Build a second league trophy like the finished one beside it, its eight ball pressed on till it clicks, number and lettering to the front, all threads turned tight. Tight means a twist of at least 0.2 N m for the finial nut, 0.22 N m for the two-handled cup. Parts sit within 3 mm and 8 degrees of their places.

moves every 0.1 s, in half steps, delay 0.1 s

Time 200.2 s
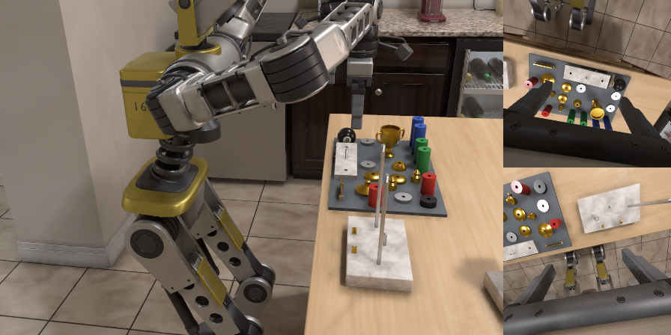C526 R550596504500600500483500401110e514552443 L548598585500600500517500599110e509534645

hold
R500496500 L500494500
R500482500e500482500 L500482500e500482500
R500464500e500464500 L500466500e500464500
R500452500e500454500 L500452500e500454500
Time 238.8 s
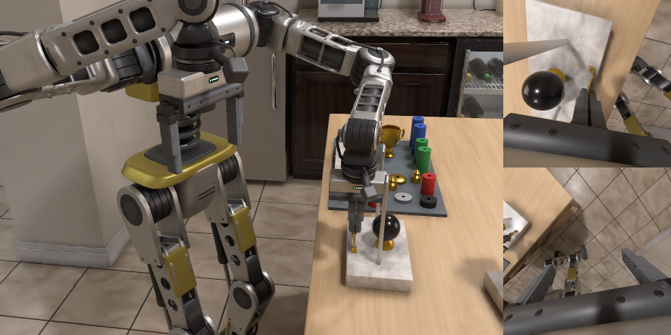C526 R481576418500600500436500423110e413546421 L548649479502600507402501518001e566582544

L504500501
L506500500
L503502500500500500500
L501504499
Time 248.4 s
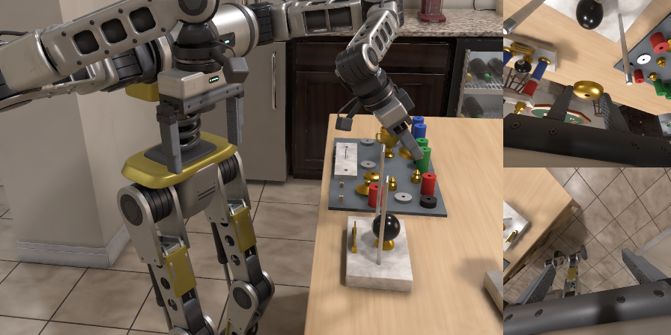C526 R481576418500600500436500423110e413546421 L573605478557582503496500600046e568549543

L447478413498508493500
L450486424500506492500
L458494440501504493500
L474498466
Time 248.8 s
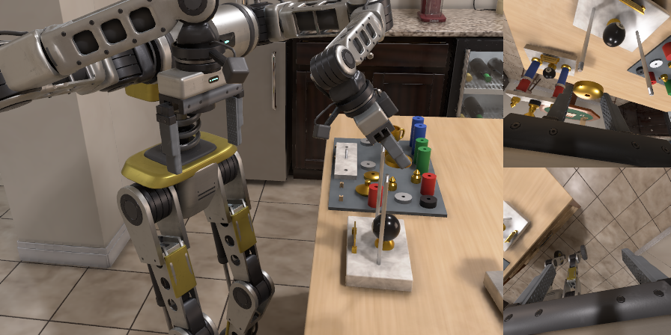C526 R481576418500600500436500423110e413546421 L562601462562579500500499600046e557549528

L491500489
hold
hold
L491504498499500499500
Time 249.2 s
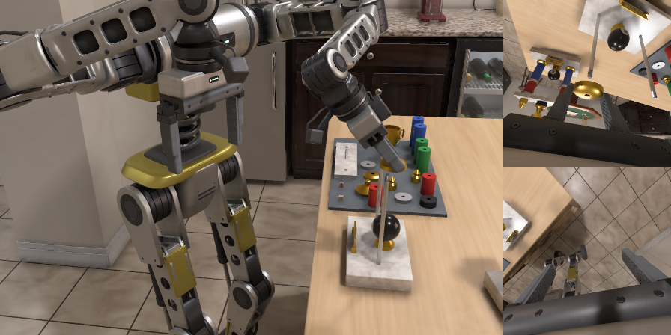C526 R481576418500600500436500423110e413546421 L561601461562579500500500600046e556549526

L486510498
L489512498
L494512497
L499512499
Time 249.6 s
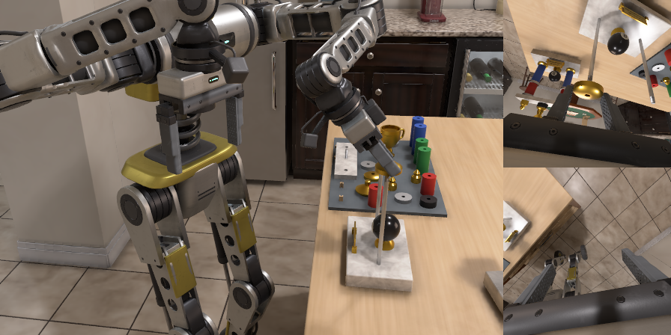C526 R481576418500600500436500423110e413546421 L559603460562578500500500600046e555550525

L499512501
L499512501
L500510500
L500506500
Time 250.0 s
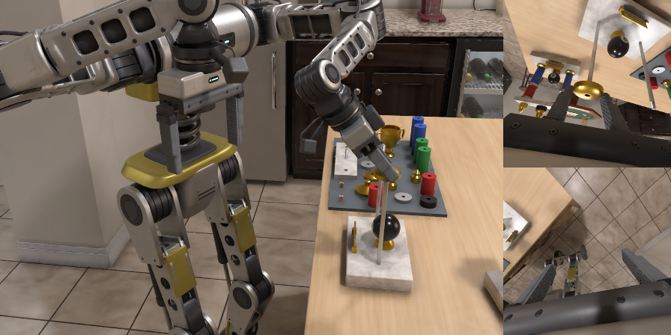C526 R481576418500600500436500423110e413546421 L559606460562578500500500600046e555551525

hold
hold
hold
L500534500
L501568499
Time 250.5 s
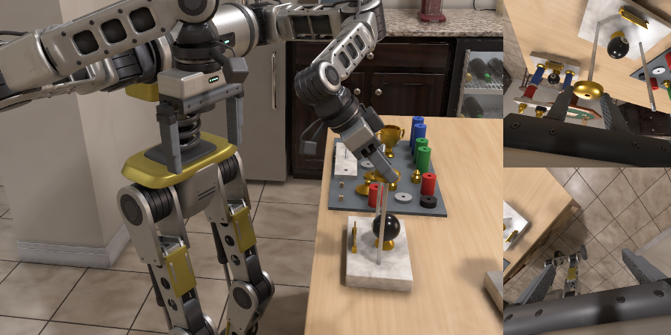C526 R481576418500600500436500423110e413546421 L559607460562578499500500600046e555552525

L501588499
L500592500
L500596500
L500598500
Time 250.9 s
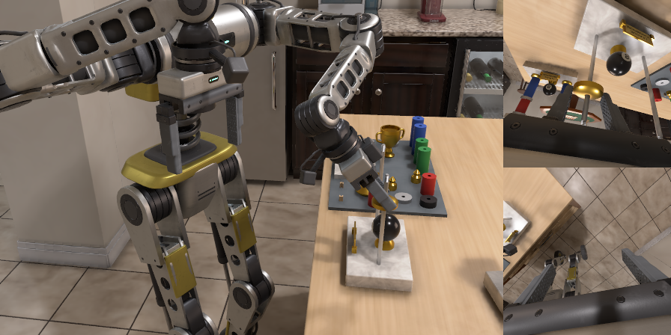C526 R481576418500600500436500423110e413546421 L559626460562578500500500600046e554563523

L500598500
L500596500499500501500
L500588500
L499574499
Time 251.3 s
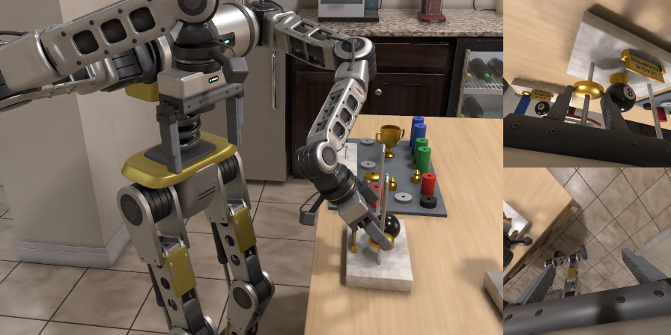C526 R481576418500600500436500423110e413546421 L559647460562578500500500600046e550575521

L499546499
L500518500500500500512
hold
hold
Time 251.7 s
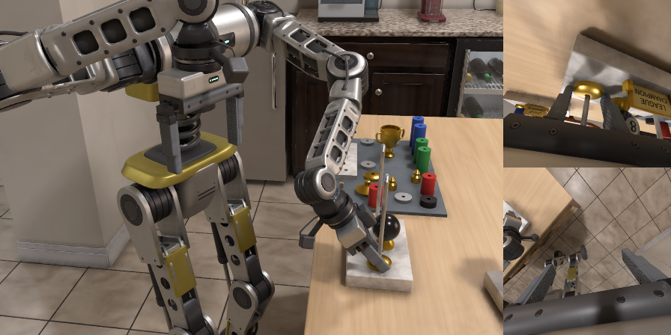C526 R481576418500600500436500423110e413546421 L559655460562578500500500600058e547579520

hold
hold
hold
L489486500
L477470501
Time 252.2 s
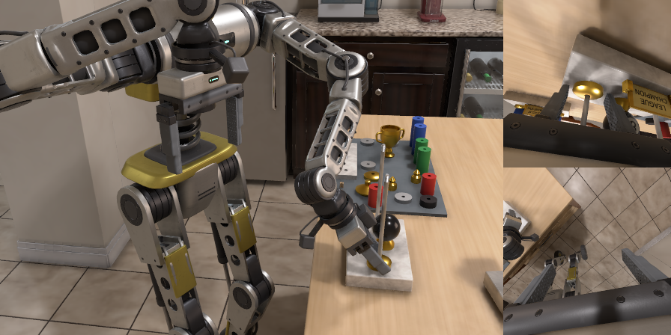C526 R481576418500600500436500423110e413546421 L558654460562579500500500600058e548578520

L468452506499500510500
L464440513499498518500
L463434526500496524500
L466436540500494527505
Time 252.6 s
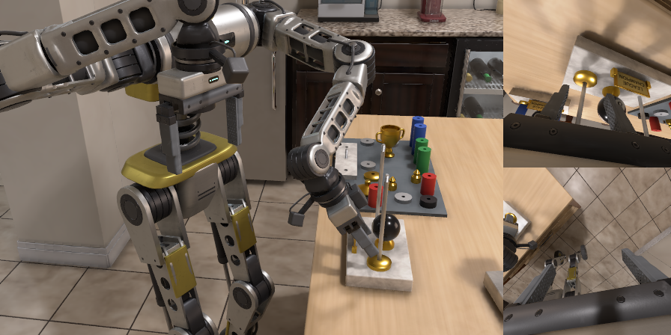C526 R481576418500600500436500423110e413546421 L551642463553585500499501600058e553570523

L477442555500490530500
L490446567500486530500
L510450575497484530500
L527452577496482531500
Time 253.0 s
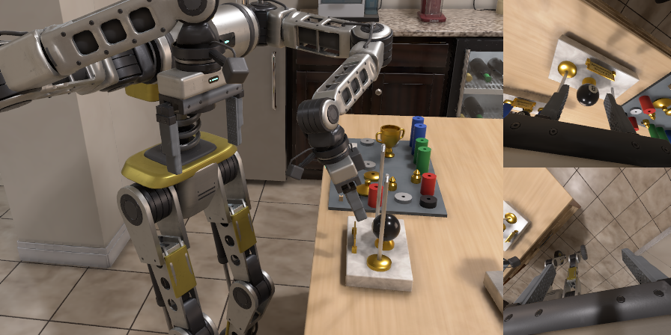C526 R481576418500600500436500423110e413546421 L548630477533594502490501599058e565564537

L546458574496480534500
L558468573496480534500
L567484569494480533500
L568496565493482531500
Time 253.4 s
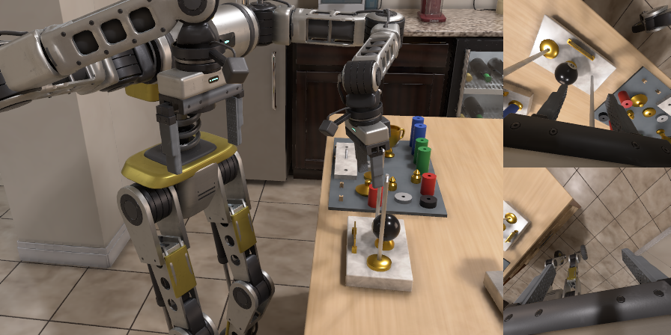C526 R481576418500600500436500423110e413546421 L560623492509600501475501597063e575563560

L559508565493486529500
L545520569491488527500
L529530581490488529500
L518536593489490530500
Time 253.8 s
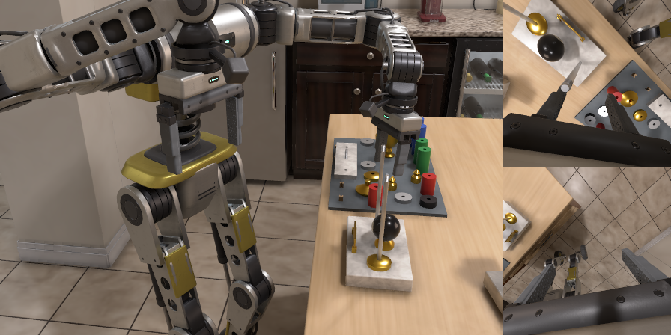C526 R481576418500600500436500423110e413546421 L570626507487599495466501594063e576567582

L508538597487492532500
L501540599487492532500
L500542600487492532500
L500542598487492532500
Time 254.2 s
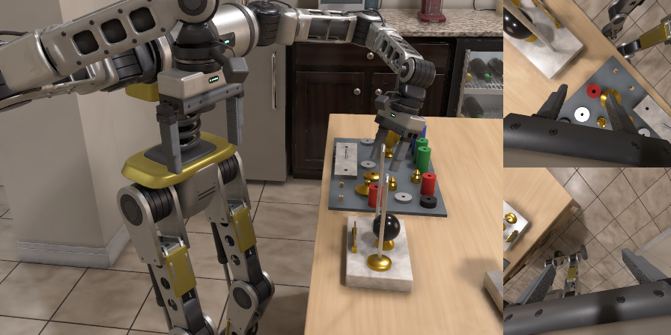C526 R481576418500600500436500423110e413546421 L571635528465592484460501592063e571570605

L501542596486492530500
L501542596486492530500
L504544596486492530500
L507546593484492529500
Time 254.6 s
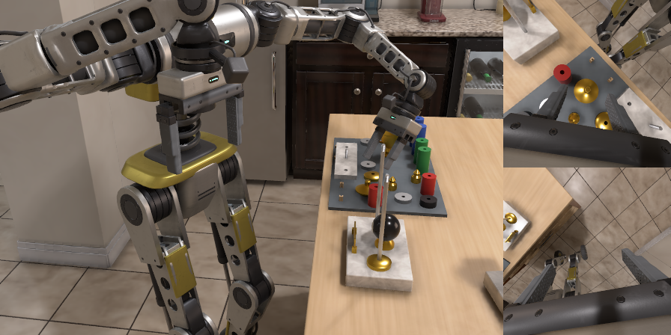C526 R481576418500600500436500423110e413546421 L572644549447580472454501589063e563571618

L511546580485494525500
L513540563490494520500
L508524532
L503508511497500503500
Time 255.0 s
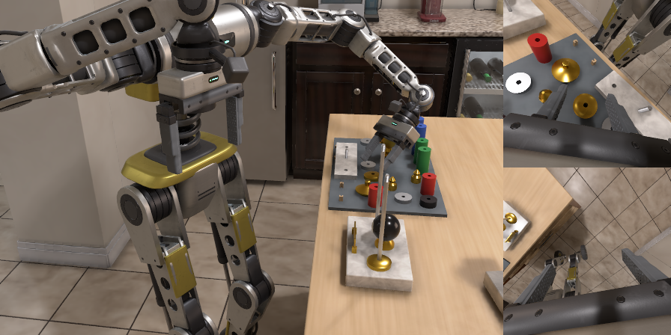C526 R481576418500600500436500423110e413546421 L574652563437569463450500586063e562573620

hold
hold
L499514499503500500500
L500530500
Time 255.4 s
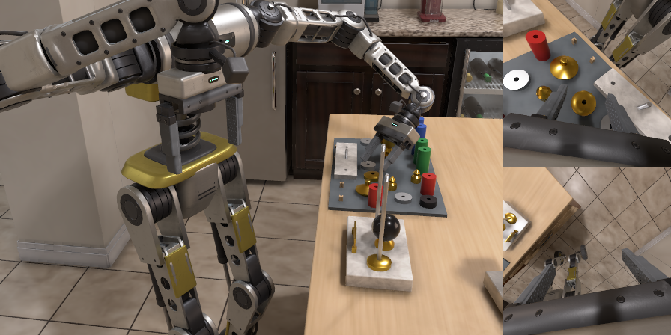C526 R481576418500600500436500423110e413546421 L574653563437568463450501587063e562574619

L500536500
L500534500
L500522500
L500510500
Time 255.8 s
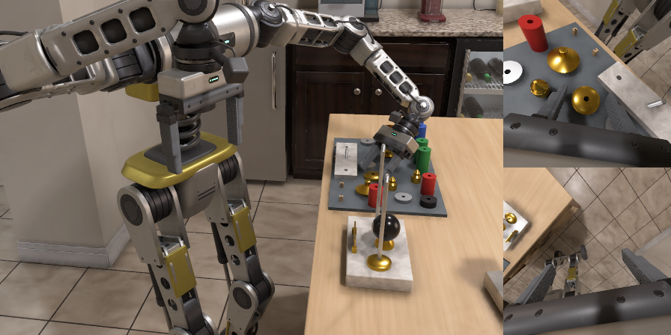C526 R481576418500600500436500423110e413546421 L574660563437568463450500587063e563577616

hold
L500502500
L500500500500500500491
L500500500
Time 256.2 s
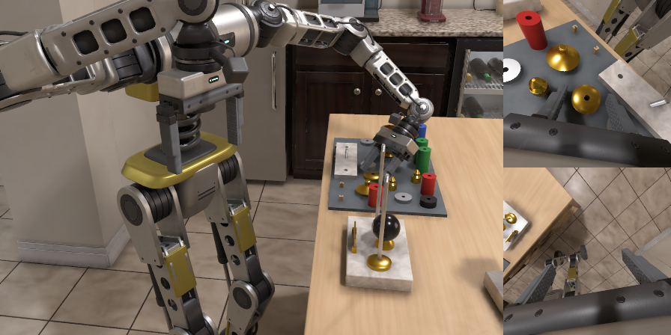C526 R481576418500600500436500423110e413546421 L574660563437569463450500587058e563578616

hold
hold
L500500500500500500482
hold
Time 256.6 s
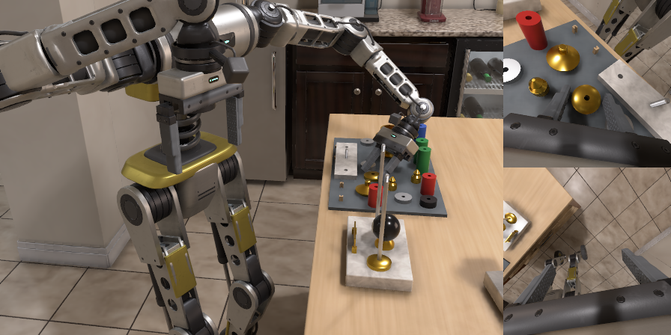C526 R481576418500600500436500423110e413546421 L574660563437569463450500587046e563578616

hold
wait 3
L500486500
L500470497
L498450482500492500500
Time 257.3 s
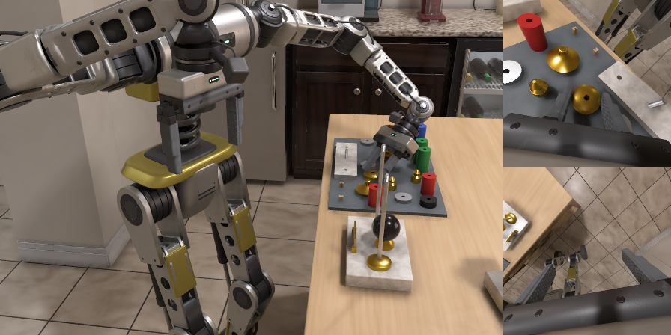C526 R481576418500600500436500423110e413546421 L574657563437569463450500587046e563576618

L495436461500482500500
L493428442500476500500
L490428431499476501500
L490428425499476501500
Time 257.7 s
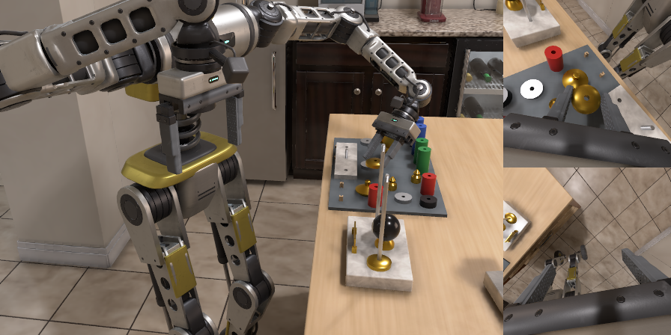C526 R481576418500600500436500423110e413546421 L573643551443569454437500578046e561570622

L490432423500474500500
L490432423500474500500
L490434423499476501500
L490434423499476501500
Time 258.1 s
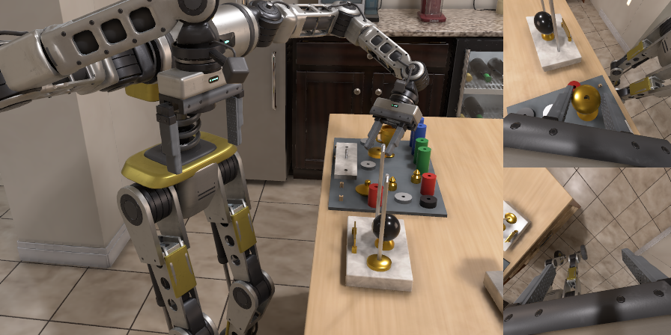C526 R481576418500600500436500423110e413546421 L570628535453569445424500565046e560567623

L489434420500474500500
L491434421500474500500e515490484
L491436421499476499500
L491436421500476500500
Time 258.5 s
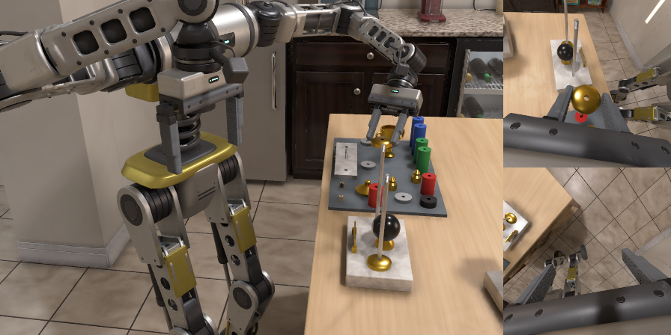C526 R481576418500600500436500423110e413546421 L568614518464569437414501550046e563566620

L491436424500474500500
L491442432499476501500
L492454447499482501500
L496474469500490500500
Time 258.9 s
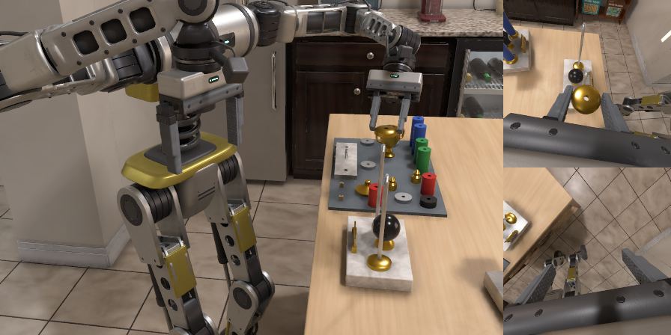C526 R481576418500600500436500423110e413546421 L566602503474569432407500536046e568565612

hold
hold
hold
hold
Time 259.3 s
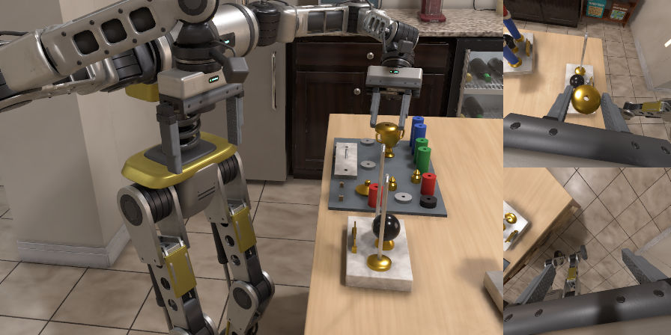C526 R481576418500600500436500423110e413546421 L566601502476569432406501534046e568565611

hold
L501502501
hold
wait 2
L493500480
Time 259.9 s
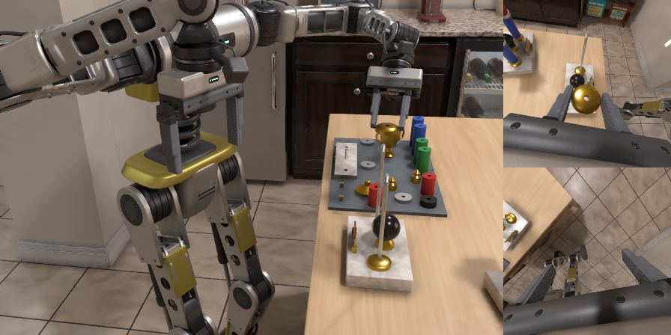C526 R481576418500600500436500423110e413546421 L566601502476569432406501534046e568565611

L487502461
L485504457
L487506467
L491508478499500501500
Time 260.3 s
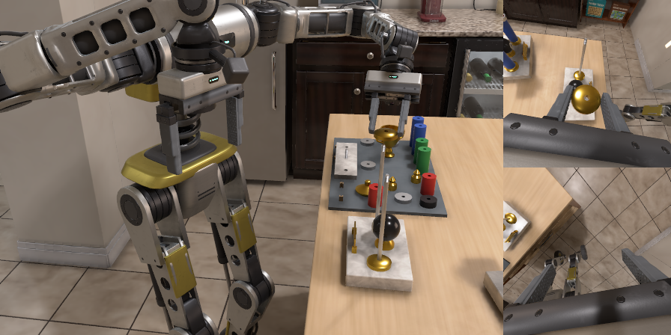C526 R481576418500600500436500423110e413546421 L563602494476569432406500534046e572566604

L494510486
L498512493
L500512497
L500512497
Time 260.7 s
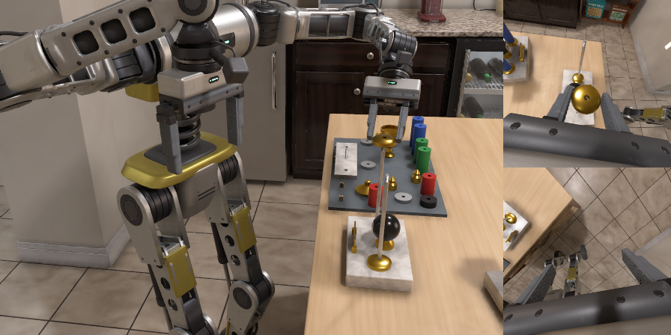C526 R481576418500600500436500423110e413546421 L563604493475568431406500534046e572567602

L499510499
L500508500
hold
hold
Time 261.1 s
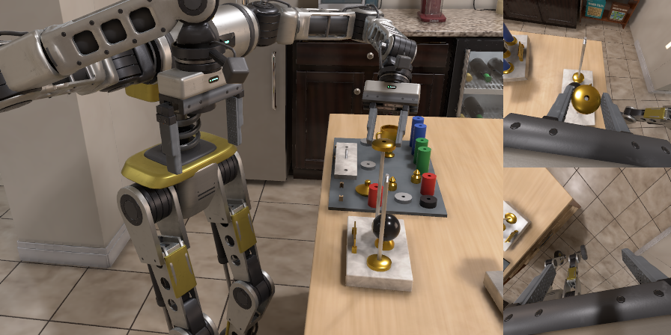C526 R481576418500600500436500423110e413546421 L563606492475568432406500534046e572568602

hold
hold
L500498500
hold
L499498499
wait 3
L500532500
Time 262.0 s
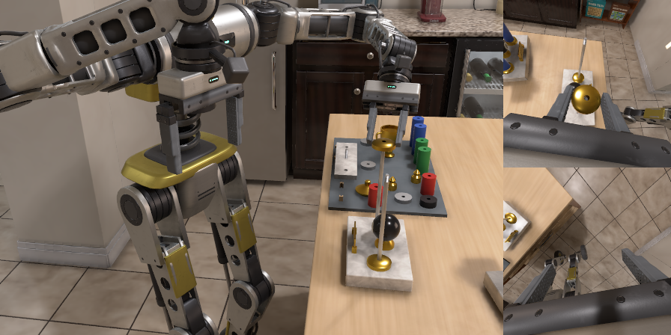C526 R481576418500600500436500423110e413546421 L562606492475568431406500534046e572568602

L500568500e499514501
L500588500
L501594501
L501598501
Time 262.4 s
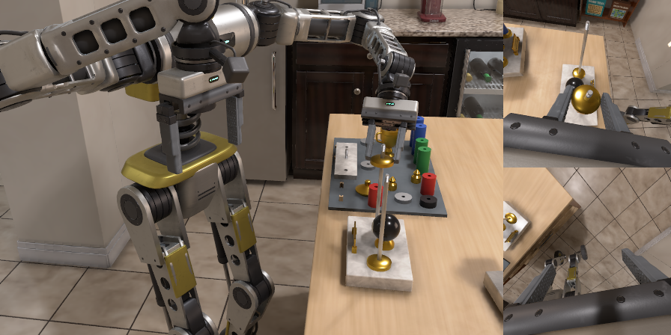C526 R481576418500600500436500423110e413546421 L562620492475568431406500534046e572573601

L500598500
L500596500
L500594500
L500588500
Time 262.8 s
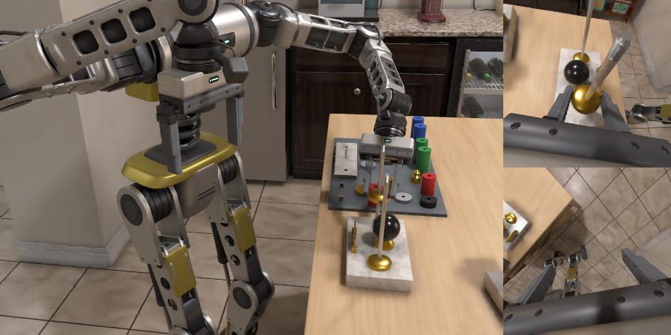C526 R481576418500600500436500423110e413546421 L562641492475568431406500534046e571581598

L500576500
L501546501
L501516501500500500513
L500502500
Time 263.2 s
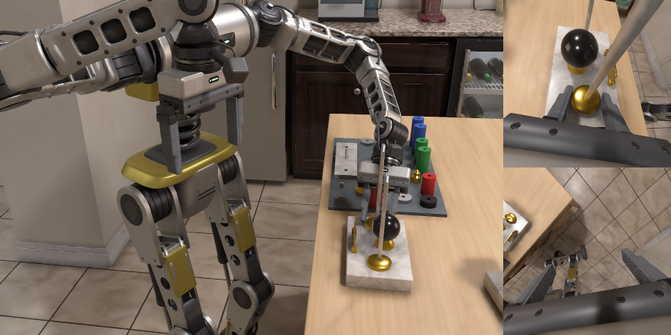C526 R481576418500600500436500423110e413546421 L563654492475568431406500534046e569587595

hold
hold
hold
hold
L505494515
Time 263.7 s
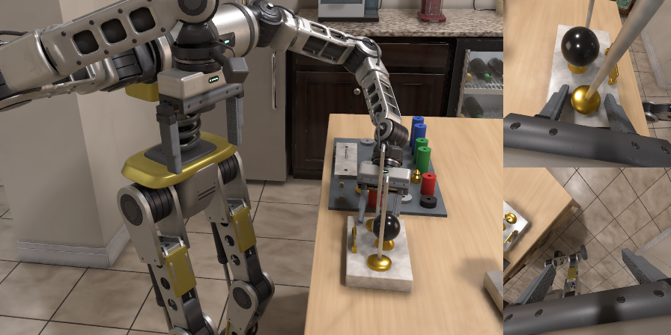C526 R481576418500600500436500423110e413546421 L562654492475568431406500534059e569587595

L513486533501498499500
L522474553501496499500
L530464565504494498500
L534460578506494500500
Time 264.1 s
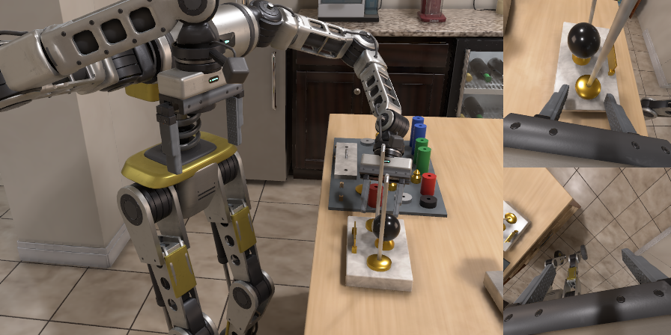C526 R481576418500600500436500423110e413546421 L567649503477570432405500532059e568582605

L539460585507492498491
L541464592507492498500
L541468592507492498500
L544474592507492498500
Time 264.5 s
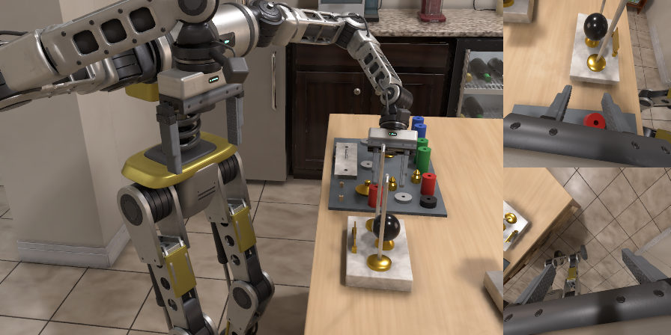C526 R481576418500600500436500423110e413546421 L576641522482573434403500526050e562572620

L545478593507492498500
L545482596507492498500
L542484596508492500500
L544486594508492500500
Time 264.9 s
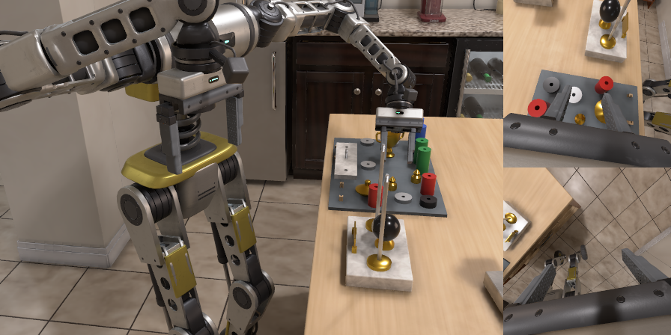C526 R481576418500600500436500423110e413546421 L585637542487577437402500520050e555564630

L545486596510492498500
L545488596510494498500
L545488596507492498500
L544488594507492498500e477486519
